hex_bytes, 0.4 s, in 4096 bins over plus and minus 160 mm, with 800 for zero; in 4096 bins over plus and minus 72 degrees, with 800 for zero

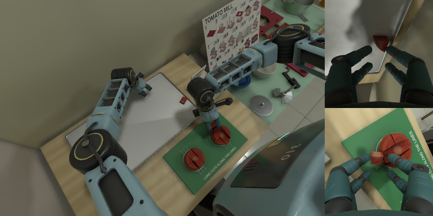R 222 641 235, 42 89 -16, 11 -23 -97, 31, tips 19 -24 131, 19 24 131, -19 23 131, -19 -23 131. L -83 672 430, 20 89 41, -74 -14 66, 24, tips 18 20 131, 19 -20 131, -19 -20 131, -19 20 131. Base. Camera 1554, 2 90 43, 100 -2 0

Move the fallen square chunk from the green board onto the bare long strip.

7CC7E2870800800800B878008008008008008008008008008008008008017657DE8A48107B2C79800800800800800800800800800800800800800800800
